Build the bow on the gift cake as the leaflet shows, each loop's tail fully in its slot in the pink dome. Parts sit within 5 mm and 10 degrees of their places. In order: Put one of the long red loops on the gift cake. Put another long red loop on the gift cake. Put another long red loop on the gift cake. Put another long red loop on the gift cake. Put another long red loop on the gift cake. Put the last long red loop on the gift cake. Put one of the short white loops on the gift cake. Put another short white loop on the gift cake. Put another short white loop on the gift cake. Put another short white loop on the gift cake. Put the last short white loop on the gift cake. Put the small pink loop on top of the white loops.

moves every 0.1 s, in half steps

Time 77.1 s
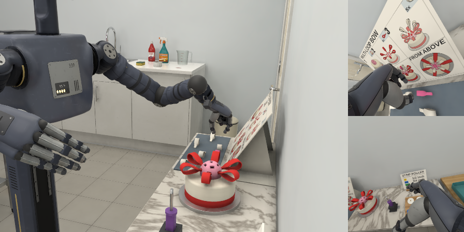C517 R448557387544564563582500443096t515488623i521606624m504606625r487607622l472604602e330529393 L546605548498596526401501490018t515476624i515430625m506456574r490460566l478461559e487583597

L460530599518524502500e444452616
L457530597518524502500e442432614
L454534592518522500500e445414604
L453538585518520500500e455394588
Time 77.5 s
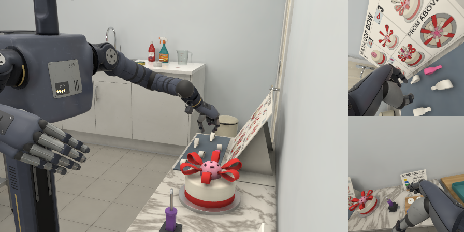C517 R448557387544564563582500443096t515488623i521606624m504606625r487607622l472604602e330529393 L537612569503592539400501507018t515476624i515430625m506456574r490460566l478461559e475569621

L453542577516520500500e473360570
L457546568516520500500e496348542
L463548553515518499500
L476546531508512500500
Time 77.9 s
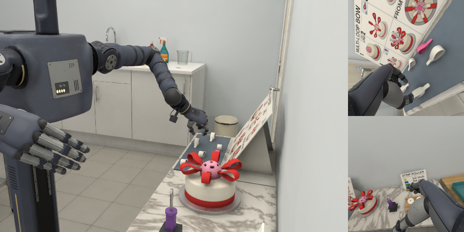C517 R448557387544564563582500443096t515488623i521606624m504606625r487607622l472604602e330529393 L530620581510587547402500520018t515476624i515430625m506456574r490460566l478461559e473541631

L488534516504504501500
L494518507
hold
L500500502500500500500
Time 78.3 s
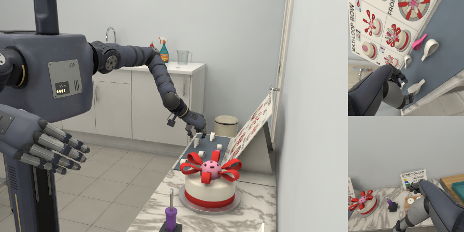C517 R448557387544564563582500443096t515488623i521606624m504606625r487607622l472604602e330529393 L528624583510587549402500522018t515476624i515430625m506456574r490460566l478461559e472542631

hold
L500500500
L504496501500502500500t500498500i500502500
L513486507498504500500t501494499i501506499m500500498r500500498l501499499
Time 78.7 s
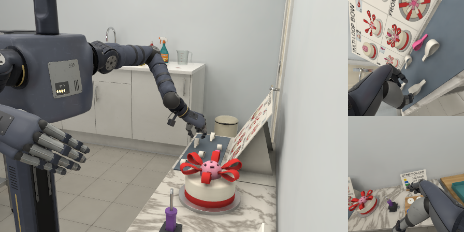C517 R448557387544564563582500443096t515488623i521606624m504606625r487607622l472604602e330529393 L529624584511587548403500523017t515475624i515431625m506456574r490460566l478461559e473541631

L527480517497506497500t500499500i500501500m500501500r499500500l501500500
L546484529496512493500m500500501r500500501
L562490543496514493500m500500501l500500501
L573496556499510494500
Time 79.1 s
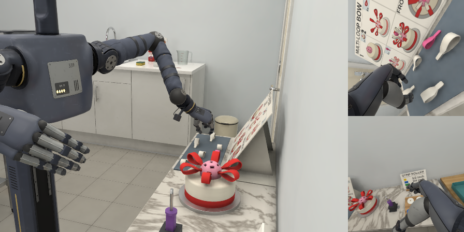C517 R448557387544564563582500443096t515488623i521606624m504606625r487607622l472604602e330529393 L540621591518587545405504530015t515475624i515432625m506457574r490460566l479461560e477524627

L570500562
L551502563503498503500e506486493
L530504554504496507500e506486493
L509516531503496507500e505506497
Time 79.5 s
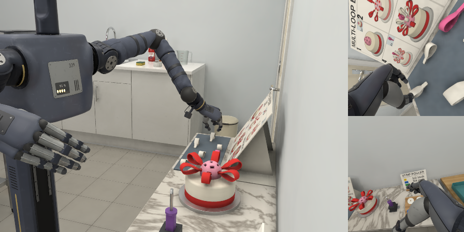C517 R448557387544564563582500443096t515488623i521606624m504606625r487607622l472604602e330529393 L549622603516587547404501529016t515475624i515431625m506457574r490460566l479461560e478521626

L495522511501498504500
L495514503
hold
hold
hold
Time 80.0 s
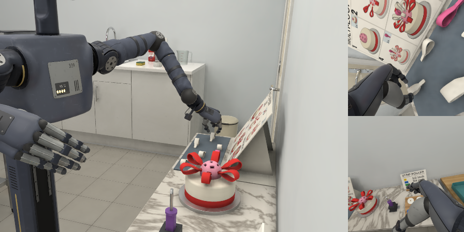C517 R448557387544564563582500443096t515488623i521606624m504606625r487607622l472604602e330529393 L549625604514587548404500529016t515475624i515431625m506457574r490460566l479461560e478524626

L498518500
L498536500
L498536500500498500500
L500526502
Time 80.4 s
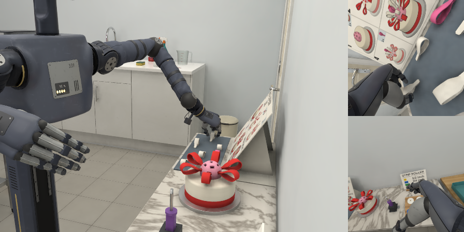C517 R448557387544564563582500443096t515488623i521606624m504606625r487607622l472604602e330529393 L548630604514587548404500528016t515475624i515431625m506457574r490460566l479461560e476532629

L500514500
hold
hold
hold
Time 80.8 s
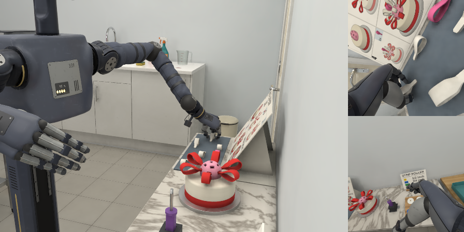C517 R448557387544564563582500443096t515488623i521606624m504606625r487607622l472604602e330529393 L548632604514587548404500528016t515475624i515431625m506457574r490460566l479461560e474536630

Lt500496500i500503500
Lt500495500i500504500
Li500504500
Lt500496500i500504500
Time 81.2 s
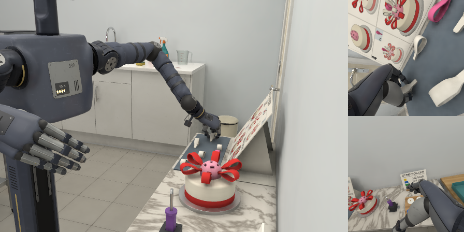C517 R448557387544564563582500443096t515488623i521606624m504606625r487607622l472604602e330529393 L548632604514587548404500528009t515470624i515435625m506457574r490460566l479461560e474536630

Lt500497500i500504500
Lt500497500i500504500
Lt499496500i500505500
Li500505500
